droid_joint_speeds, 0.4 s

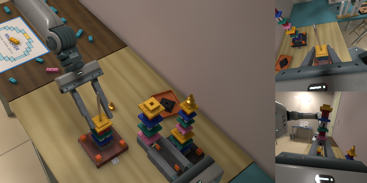R joints 92 88 -104 110 2 62 -103, 468 -320 1072, 12 99 0, 99 -12 0, 22. L joints 102 23 -117 114 111 -22 155, 496 -106 900, -9 -70 -70, -99 13 0, 51. Torso joints 636. Camera 170 -571 1674, 47 46 -75, 71 -70 2

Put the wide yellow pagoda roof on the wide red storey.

[0.00, 0.00, 0.00, 0.00, 0.00, 0.00, 0.00, 0.90, -0.02, -0.01, -0.02, -0.02, -0.02, 0.01, 0.01, 0.42, 0.000]
